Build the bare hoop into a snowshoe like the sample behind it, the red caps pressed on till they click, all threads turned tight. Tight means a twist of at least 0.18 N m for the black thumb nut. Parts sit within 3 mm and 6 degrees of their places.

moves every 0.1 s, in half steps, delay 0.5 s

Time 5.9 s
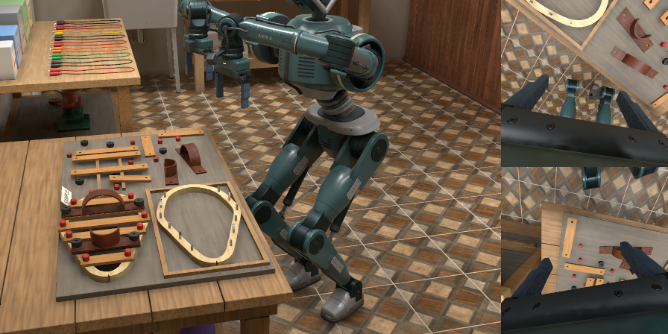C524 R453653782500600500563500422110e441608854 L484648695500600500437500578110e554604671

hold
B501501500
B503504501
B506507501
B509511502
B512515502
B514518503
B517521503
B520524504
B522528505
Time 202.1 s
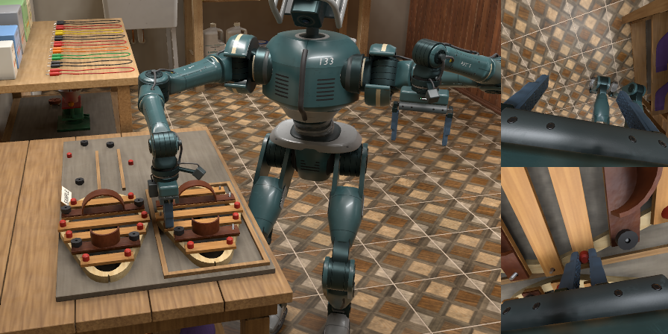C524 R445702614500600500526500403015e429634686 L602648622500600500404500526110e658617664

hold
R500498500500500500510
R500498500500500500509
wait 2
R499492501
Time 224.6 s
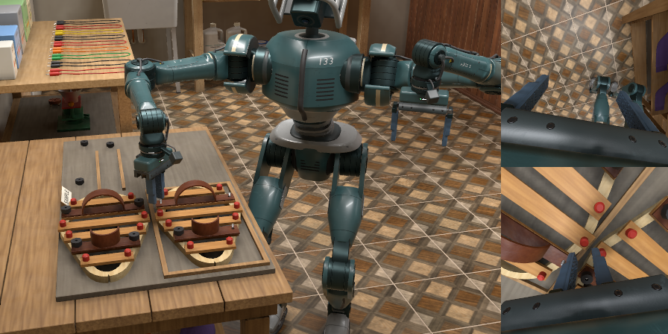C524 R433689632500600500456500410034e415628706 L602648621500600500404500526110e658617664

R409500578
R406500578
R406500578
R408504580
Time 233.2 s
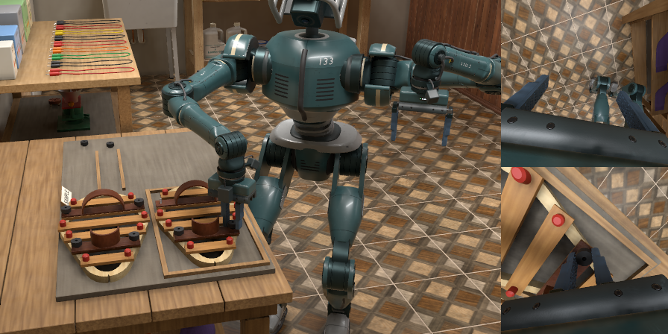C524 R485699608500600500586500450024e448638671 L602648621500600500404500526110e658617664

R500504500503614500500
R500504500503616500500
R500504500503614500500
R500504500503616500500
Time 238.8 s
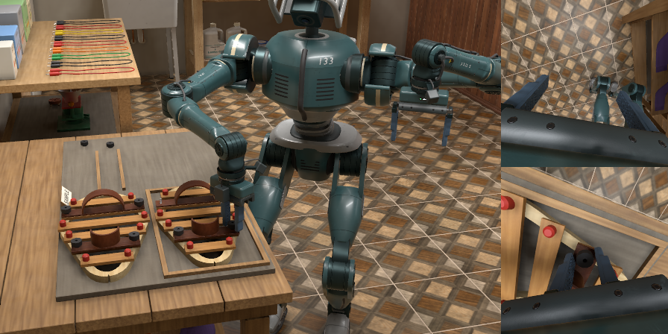C524 R485700608500600500587500450033e448638672 L602648621500600500404500526110e658617664

R500500500500488500500
hold
R500500500500504500500
R500500500500524500500
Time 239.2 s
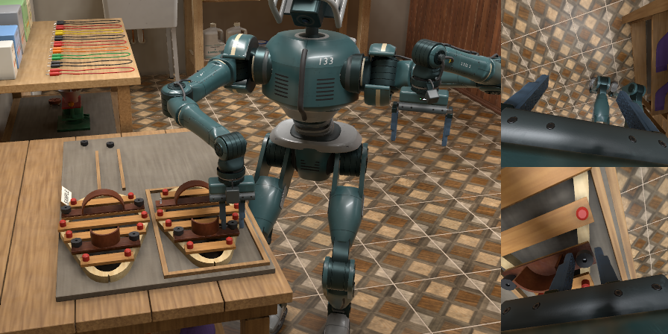C524 R485700608500600500597500524033e448638672 L602648621500600500404500526110e658617664

R500500500501552499500
R500500500501584499500
R500500500503606500500
R500500500503618500500
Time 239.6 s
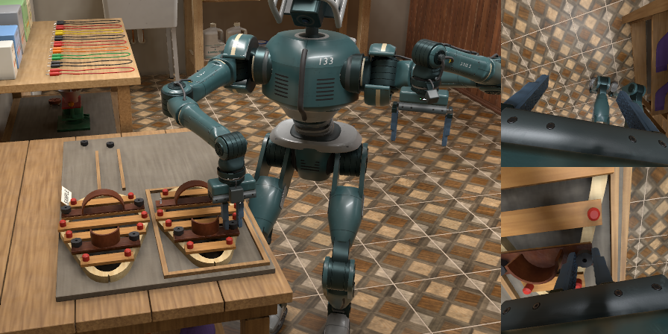C524 R485700608500600500594500534024e448638672 L602648621500600500404500526110e658617664

R500500500501622499500
R500500500500620500500
R500500500501618499500
R500500500503618500500
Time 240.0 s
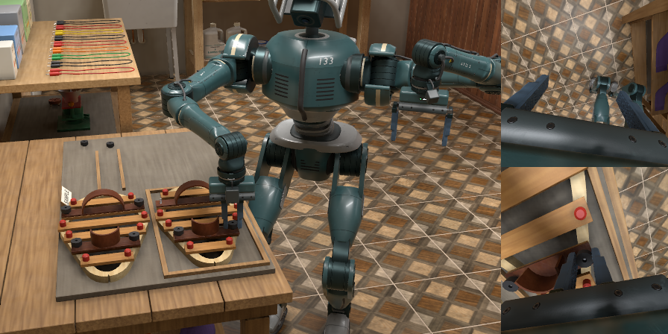C524 R485700608500600500599500488024e448638672 L602648621500600500404500526110e658617664

R499500501503622500500
R499500501503620500500
R499500501503622500500
R499500501503620500500
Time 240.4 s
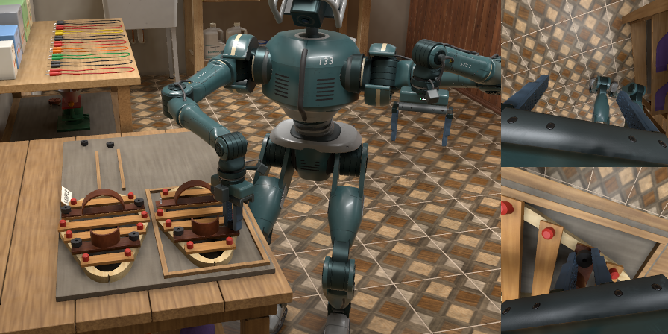C524 R486700608500600500553500415023e448639672 L602648621500600500404500526110e658617664

R499500501503620500500
R499500501504620499500
R499500501504620499500
R500500503504618499500e501498499
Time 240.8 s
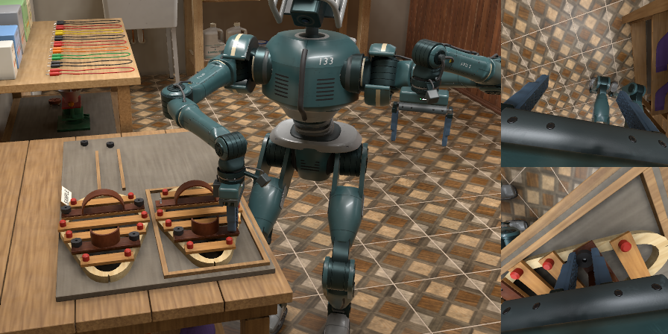C524 R486700608500600499467499406023e447639672 L602648621500600500404500526110e658617664

R500500503504620499500
R501500501504620499500
R500500500503620497500
R500500500501620499500
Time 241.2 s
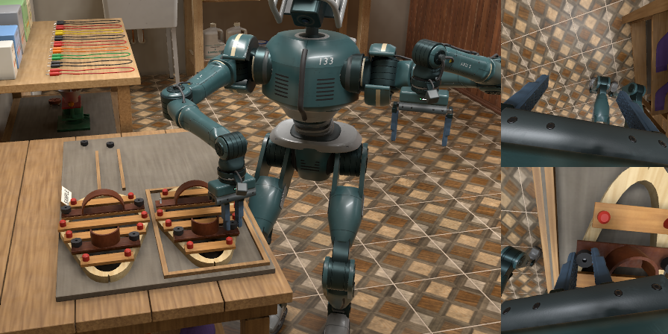C524 R485700608500600499406499467023e448640672 L602648621500600500404500526110e658617664

R500500500501620499500
R500500500501620499500
R500500500503620500500
R501500499504620499500
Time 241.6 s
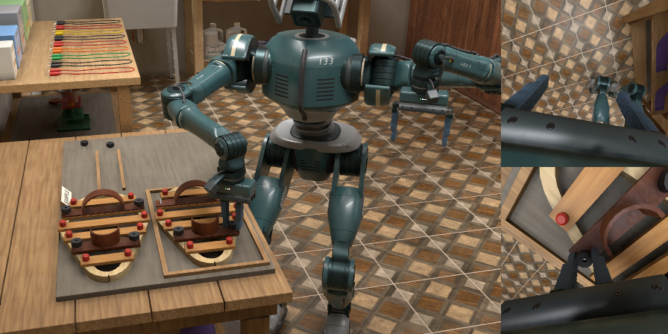C524 R485700608499600500415500553023e448640672 L602648621500600500404500526110e658617664

R501500499503616497500
R501500501501596499500
R501500501503570500500
R501500501503538500500
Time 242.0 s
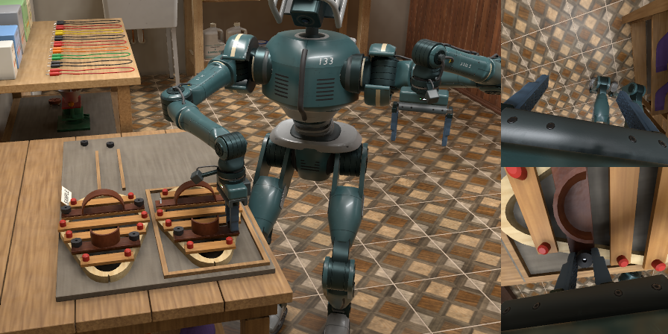C524 R485700608500600499488501599023e448641672 L602648621500600500404500526110e658617664

hold
hold
R500500500501500499510
hold
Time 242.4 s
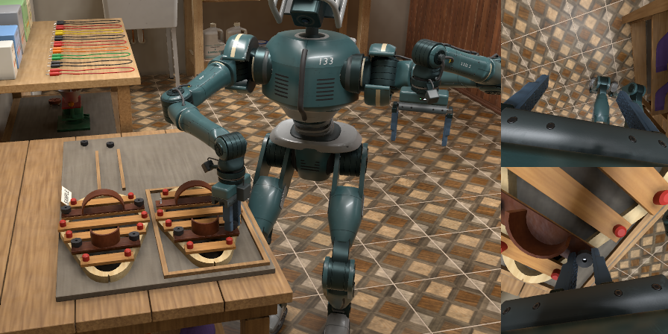C524 R485700608500600499560501580023e448642672 L602648621500600500404500526110e658617664

hold
hold
R500500500500496500500
R500500500500474500500
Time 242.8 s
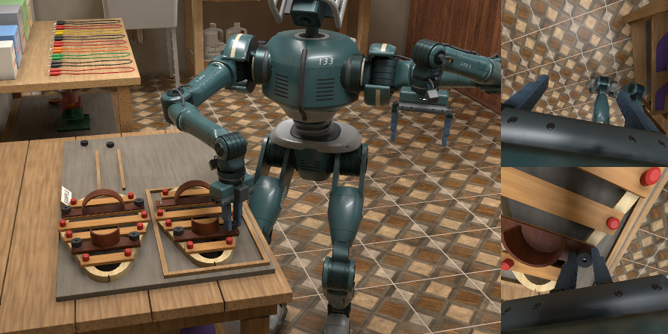C524 R485700608500600499568501573023e448643672 L602648621500600500404500526110e658617664

R500500500500448500500
R500500500500418500500
R500500500497394500500
R500500500497384500500
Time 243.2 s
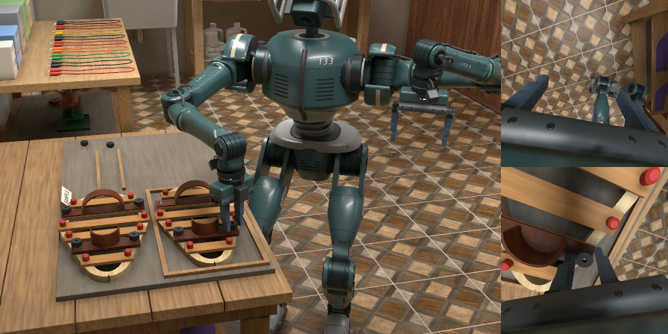C524 R485700608500600500568500573033e448643672 L602648621500600500404500526110e658617664

R500500500497380500500
R500500500497380500500
R500500500499380501500
R500500500500380500500
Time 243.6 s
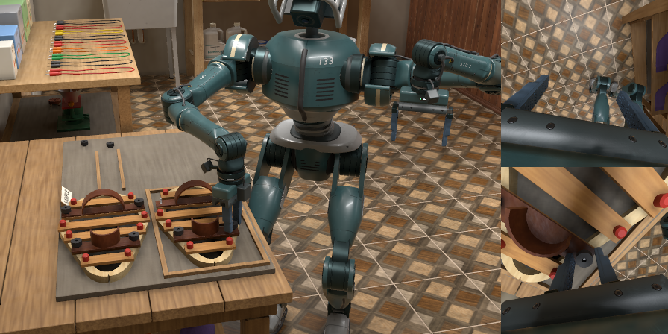C524 R485700608500600500528500596033e448642672 L602648621500600500404500526110e658617664

R500500500499378499500
R500500500497380500500
R500500500497380500500
R500500500497380500500
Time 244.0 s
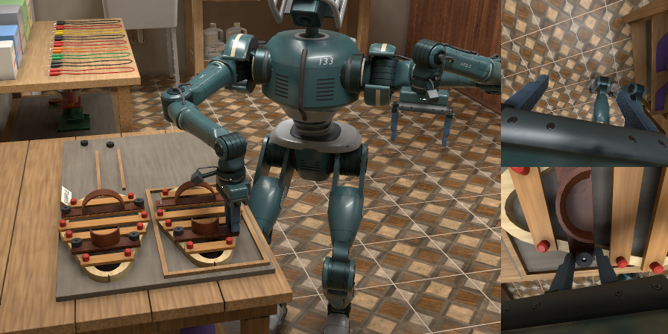C524 R485700608500600500443500582033e448641672 L602648621500600500404500526110e658617664

R500500500499380499500
R500500500500380500500
R500500500499380501500
R500500500497380500500
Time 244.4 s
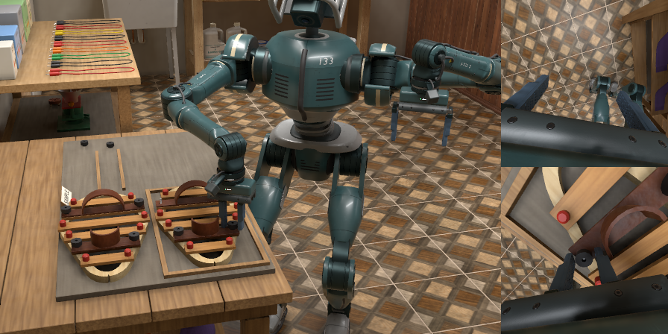C524 R485700608500600500400500506033e448640672 L602648621500600500404500526110e658617664

R500500500499380499500
R500500500499380499500
R500500500497380500500
R500500500497380500500
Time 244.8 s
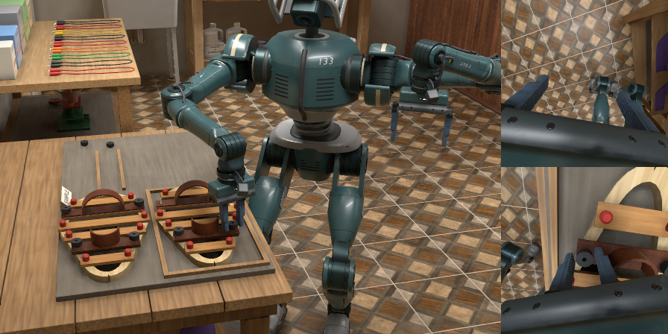C524 R485700608500600500432500426033e448639672 L602648621500600500404500526110e658617664

R500500500499382501500
R500500500499380501500
R500500500499380499500
R500500500499380499500
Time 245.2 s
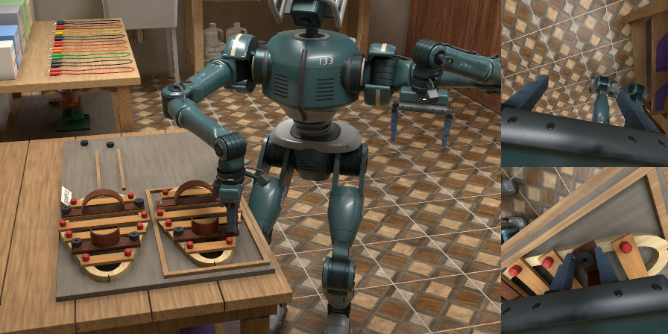C524 R485700608500600500516500401033e448639672 L602648621500600500404500526110e658617664

R500500500499384501500
R500498500499404501500
R500498500500430500467
R500500500500462500500
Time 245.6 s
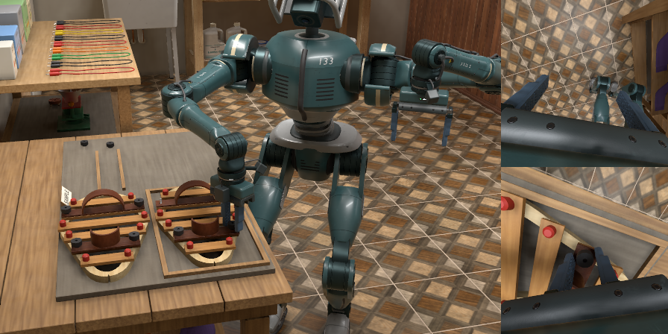C524 R485700608500600500587500450033e448638672 L602648621500600500404500526110e658617664

R500502500500486500500
hold
R500502500500504500500
R500502500500526500500
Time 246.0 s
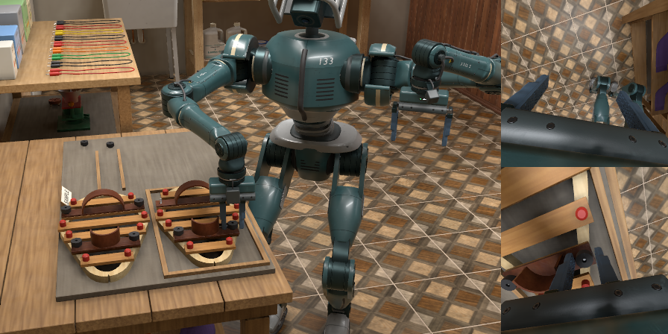C524 R485700608500600500597500524033e448638672 L602648621500600500404500526110e658617664

R500502500500552500500
R500502500500584500500
R500502500503606500500
R500502500503618500500
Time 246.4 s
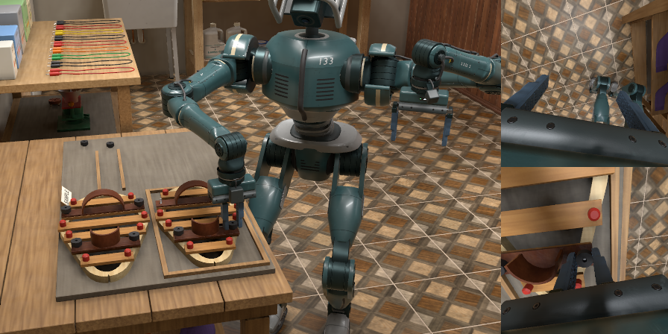C524 R485700608500600500594500535025e448638672 L602648621500600500404500526110e658617664

R500502500503622500500
R500502500501622499500
R500502500503622500500
R499502501503620500500
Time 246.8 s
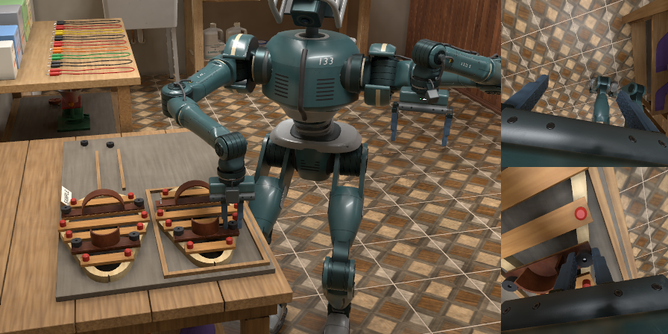C524 R485700608500600500599500489025e448638672 L602648621500600500404500526110e658617664

R499502501503620500500
R499502501503620500500
R499502501503622500500e500496500
R499502501503622500500
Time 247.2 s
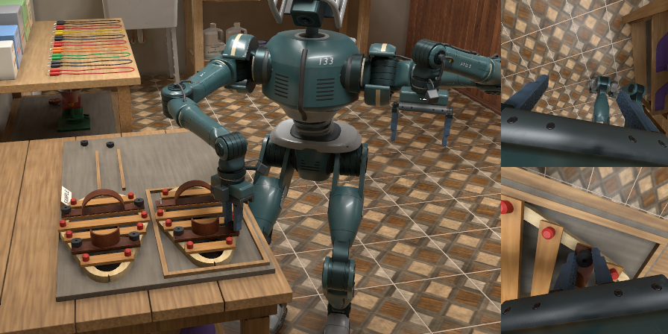C524 R486700608500600500553500415025e448639672 L602648621500600500404500526110e658617664

R499502501504620499500
R499502501504620499500
R500502503504620499500
R500502503504620499500
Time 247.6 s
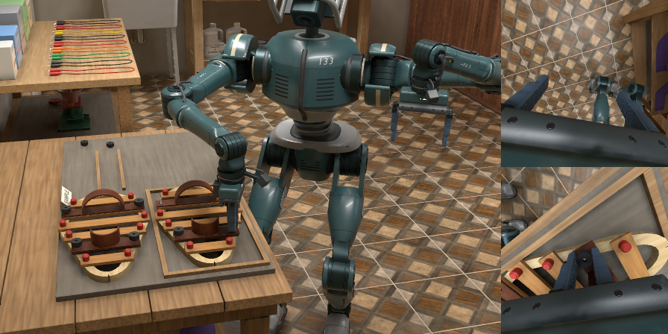C524 R486700608500600499468499405025e448639672 L602648621500600500404500526110e658617664

R500502503504622499500
R500502503504620499500
R500502503501620499500
R500502503501622499500
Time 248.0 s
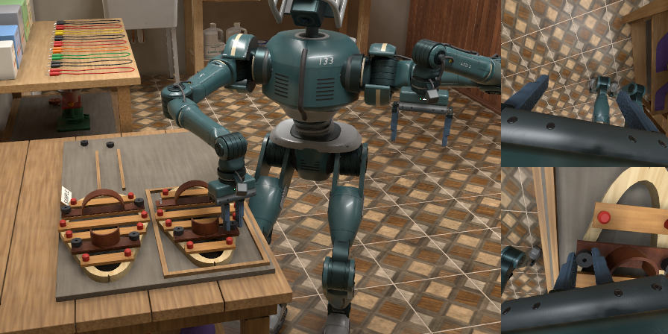C524 R485700608500600499406499466025e448639672 L602648621500600500404500526110e658617664

R501502501501620499500
R501502501503620497500
R501502501503620497500
R500502500503620500500
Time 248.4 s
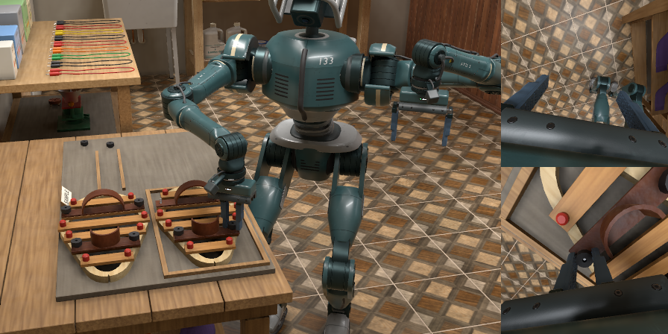C524 R485700608500600500415500552025e448640672 L602648621500600500404500526110e658617664

R500502500503616500500
R500502500503596500500
R500502500503570500500
R500500500501538499500
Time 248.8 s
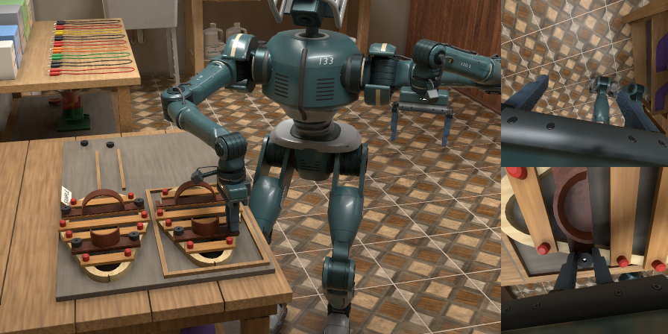C524 R485700608500600499488501599025e447642672 L602648621500600500404500526110e658617664

R501500499501514499500
hold
hold
R500500500501498499510
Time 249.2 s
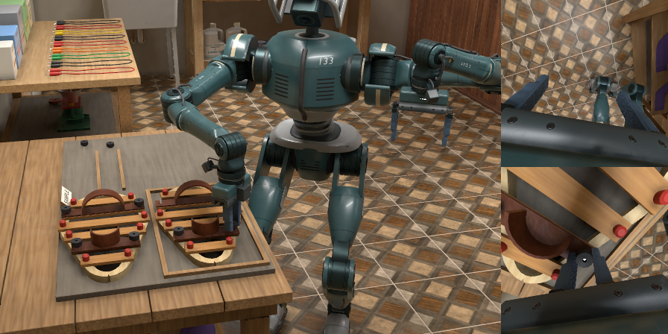C524 R485700608500600499560501580025e448642672 L602648621500600500404500526110e658617664

R500500500501498499508
hold
hold
R500500500500496500500
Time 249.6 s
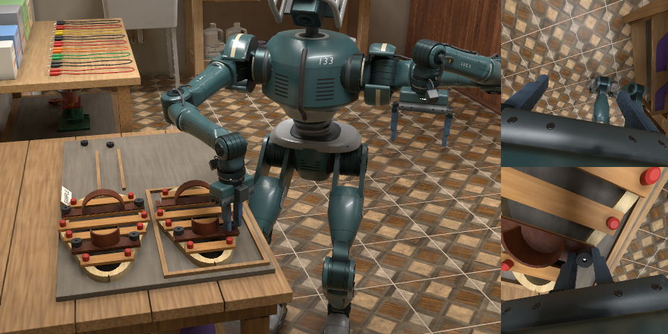C524 R485700608500600499569501573025e448643672 L602648621500600500404500526110e658617664

R500500500500476500500
R500500500500450500500
R501500499497418500500
R501500499497392500500
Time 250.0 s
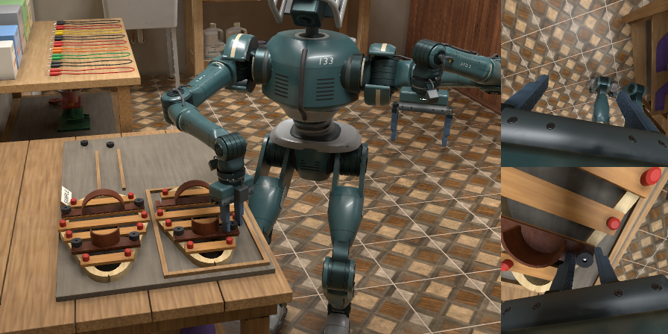C524 R485700608500600500568500573033e448643672 L602648621500600500404500526110e658617664

R500500500497382500500
R500500500499380499500
R500500500499380501500
R500500500499380501500
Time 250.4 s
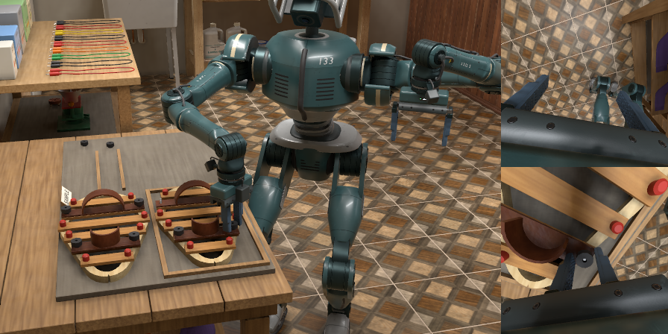C524 R485700608500600500547500588033e448642672 L602648621500600500404500526110e658617664

R500500500497378500500
R499500499499380499500
R500500500499382499500
R500500500497380500500
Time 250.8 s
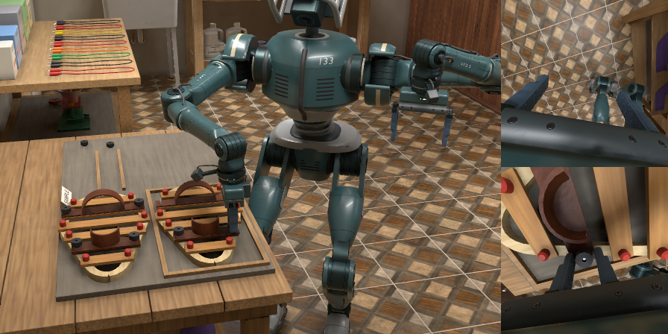C524 R485700608500600500463500593033e448641672 L602648621500600500404500526110e658617664

R500500500497380500500
R500500500499380501500
R500500500499378501500
R500500500499384499500
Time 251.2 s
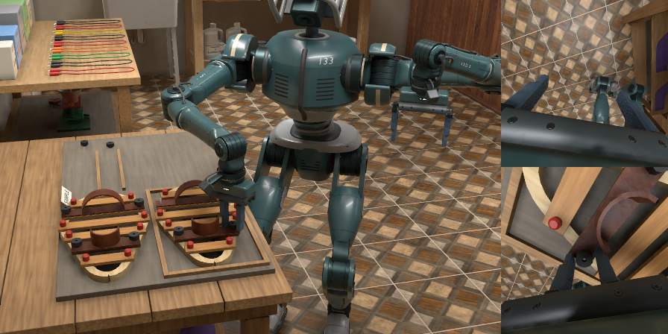C524 R485700608500600500404500530033e448640672 L602648621500600500404500526110e658617664

R500500500499406499500
R500500500500432500467
R500500500500462500500
hold
